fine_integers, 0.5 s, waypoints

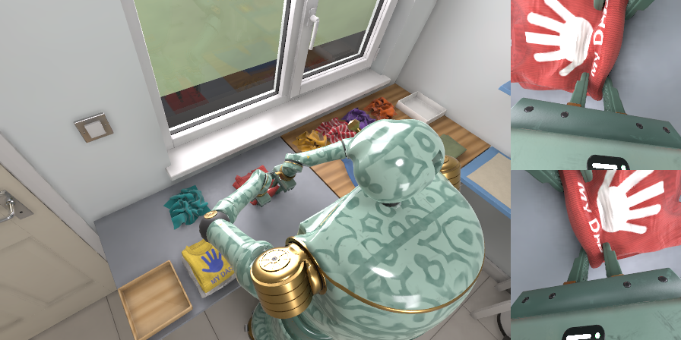R 469 -105 18, 17 16 -97, 99 -2 17, 24. L 464 -3 18, 18 -14 -97, -98 -4 -18, 24. Base. Camera -38 389 1049, 50 -36 -79, -54 -84 5
46871,-10514,1795,22020,21955,3649,2413,46417,-266,1786,-22126,21601,-3511,2440,0,0,0

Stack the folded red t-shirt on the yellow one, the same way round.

47307,-10508,1569,22040,21902,3717,1617,46981,-227,1582,-22222,21631,-3605,1557,0,-2,-3
